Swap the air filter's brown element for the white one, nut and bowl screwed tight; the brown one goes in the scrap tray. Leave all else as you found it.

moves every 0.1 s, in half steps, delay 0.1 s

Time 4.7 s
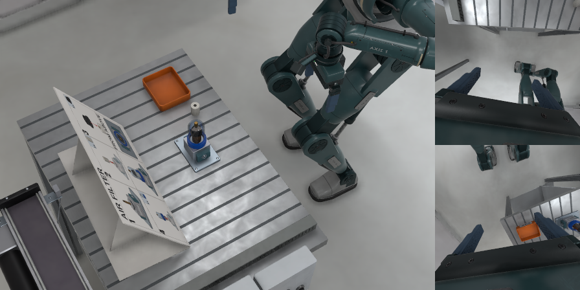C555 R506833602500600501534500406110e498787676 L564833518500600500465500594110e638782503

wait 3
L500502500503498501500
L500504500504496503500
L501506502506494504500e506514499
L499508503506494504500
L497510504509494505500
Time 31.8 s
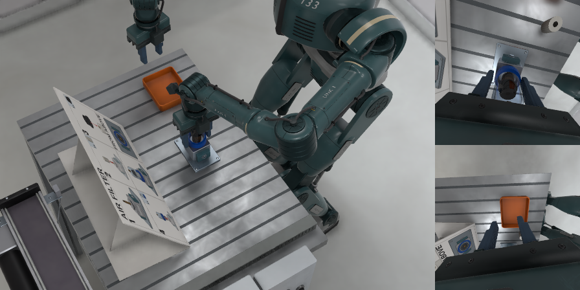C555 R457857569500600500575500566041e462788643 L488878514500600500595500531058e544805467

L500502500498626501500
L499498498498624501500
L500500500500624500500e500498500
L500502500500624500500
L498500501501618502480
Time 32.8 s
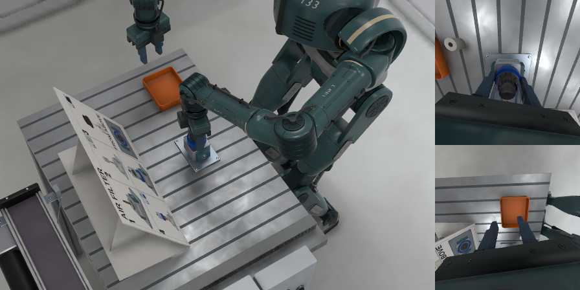C555 R457857569500600500575500566041e462788643 L488878514500600501532501405051e544804467

L500500500500404500500
L500500500500380500500
L500500500501374497500e500504500
L500500500501374497500
L500500500502374499500
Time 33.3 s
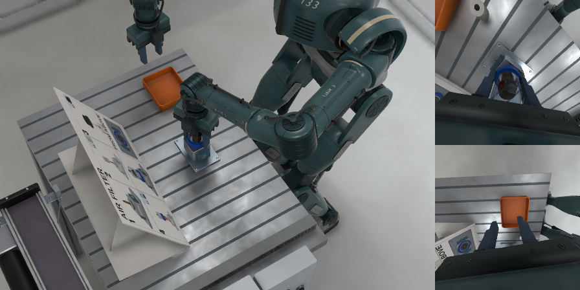C555 R457857569500600500575500566041e462788643 L488878514500600500594501465051e544805467

L500500500502376499500e500502500
L500500500501374497500
L498500501501376497500
L498500501502374499500e500502500
L498500501504374498500
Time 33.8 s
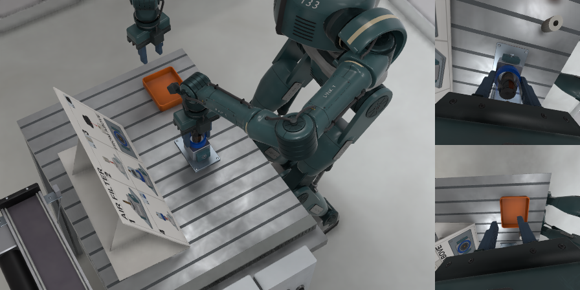C555 R457857569500600500575500566041e462788643 L488878514499600499572501569051e544805467

L498500501504374498500
L497500499504374498500e500502500
L497500499504376498500
L497500499504376500500
L497500499503374501500
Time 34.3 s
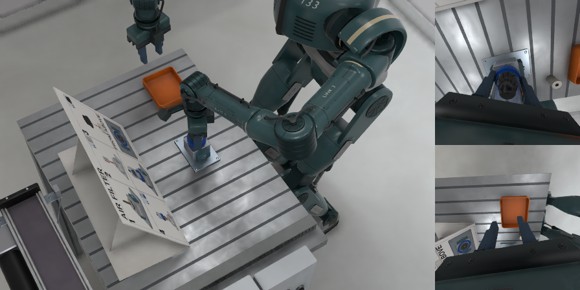C555 R457857569500600500575500566041e462789643 L488878514500600499470501595051e544806467

L497500499503374501500e502506499
L497500499503374501500
L497500499503374501500e506502495
L499500498503374501500
L499500498500374500500
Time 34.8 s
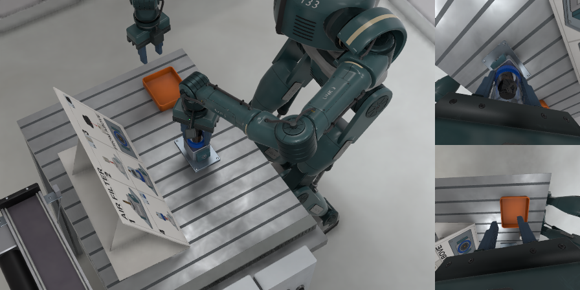C555 R457857569500600500575500566041e462789643 L488878514500600500401500514051e545808467

L499500498500382500500e500500500
L499496498500424500500
L499492498
hold
hold
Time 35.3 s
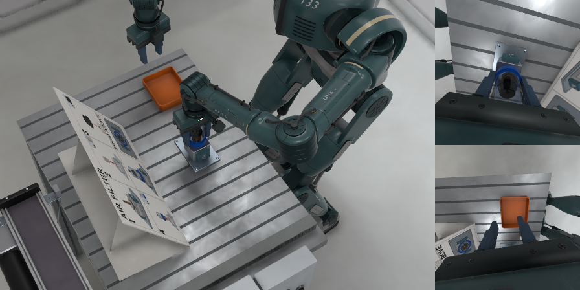C555 R457857569500600500575500566041e462789643 L487877514499600500414500449051e545807466

hold
hold
hold
L501500502
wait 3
L500486500
L500468500
L500452500
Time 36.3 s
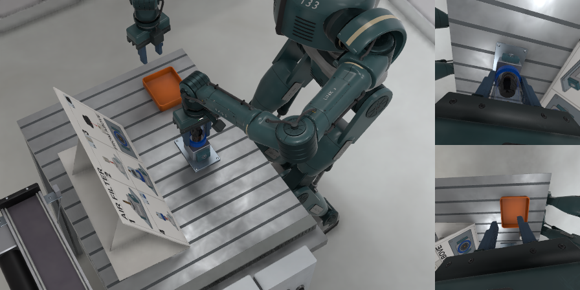C555 R457857569500600500575500566041e462789643 L488875514499600500414500450051e545806466

L500446500
L500440500
R503500496 L502442495
R516502473500502500500 L510456469
R532502445500504500500 L516474435
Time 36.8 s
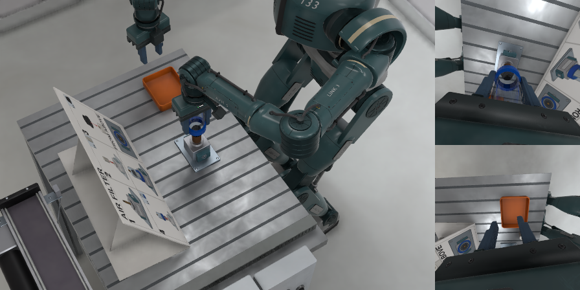C555 R457857569500600500575500566041e461788641 L488861513499600500414499450051e547800464

R546504419500506500500 L522498406
R554504404500506500500 L526520392e569508459
R558506397500506500500 L527532390e570510465
R559504397500506500500 L527534388e563512470
R560506398499508498500 L527534388e561516475
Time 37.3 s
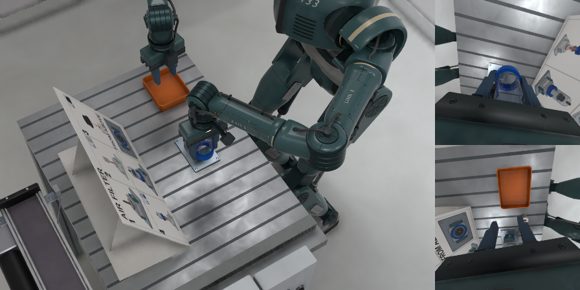C555 R470859546500600500578500562041e461788616 L494864488500600500414500450051e564802455

R559500395497508499500 L527530388e557510480
R558508399500508500500 L529536389e552512484
R556504403500506500500 L526536391
R546504419498506501500 L523550407
R533504440 L516566431
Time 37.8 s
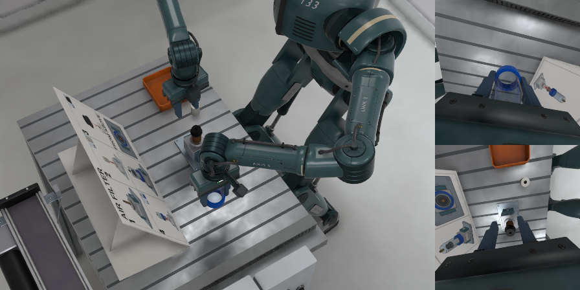C555 R484859520500600501582499557041e469790590 L501873459500600501414500450051e576806451

R518502467 L509572463
L502568486
L498552501
L499536503
L500522500
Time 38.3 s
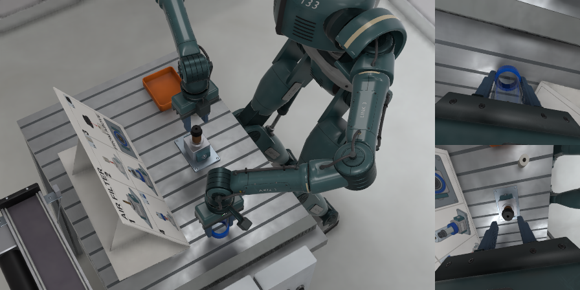C555 R488860514500600500583500556041e471790586 L503889452500600500414500450051e575812452

L502514499
hold
L498502501500500500513
hold
hold
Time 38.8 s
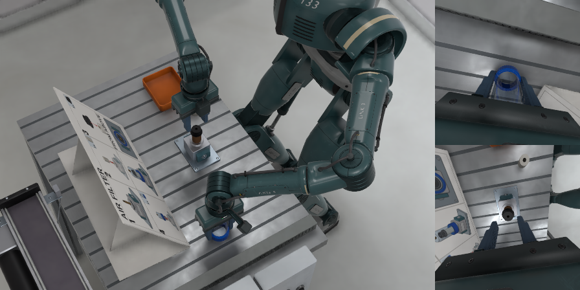C555 R488860514500600500583500556041e471790586 L503892452500600500414500450059e575813452

hold
L500496500
L502476499e507482497
L502452499
L500430500
